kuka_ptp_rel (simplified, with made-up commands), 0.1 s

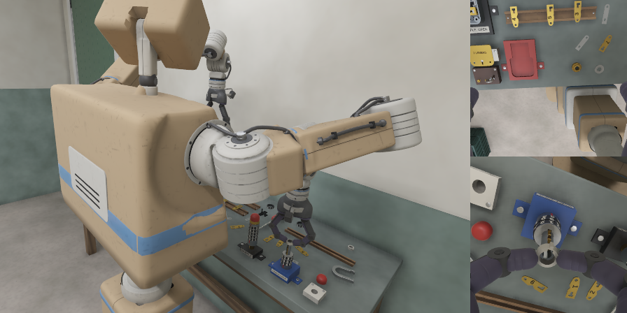R joints 108 30 -115 124 -68 3 73, 316 -218 99, 1 0 -100, -32 95 0, 14, tips 0 -17 129, 0 14 130. L joints 136 17 -115 87 -84 44 -118, 400 205 326, 0 0 -100, 0 -100 0, 126, tips 0 75 146, 0 -74 147. Torso joints 549. Base. Camera -294 -555 569, 69 65 -32, 70 -71 7

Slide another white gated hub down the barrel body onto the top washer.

R: GRIP(0.2)
